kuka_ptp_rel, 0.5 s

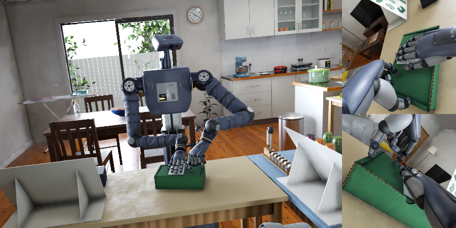R joints 13 3 -70 95 -45 -84 79, 425 55 25, 38 -5 -92, 91 -14 38, 30, tips 55 104 74, 27 144 97, 5 154 102, -18 145 97, -40 122 85. L joints 31 44 -48 107 58 -59 -12, 477 137 85, 0 1 -100, -56 83 1, 40, tips 17 -9 124, 15 -86 125, 6 -43 74, -10 -40 66, -21 -39 60. Torso joints 752. Base. Camera 1801 111 659, -98 -6 -21, -4 99 -9

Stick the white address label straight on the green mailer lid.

R: PTP_REL {A1 -1.77, A2 -0.24, A3 -1.10, A4 0.05, A5 -1.70, A6 -0.79, A7 0.72}
L: PTP_REL {A1 0.05, A2 -0.07, A3 -0.02, A4 -0.09, A5 0.01, A6 -0.03, A7 -0.02}
L: GRIP(25.8)
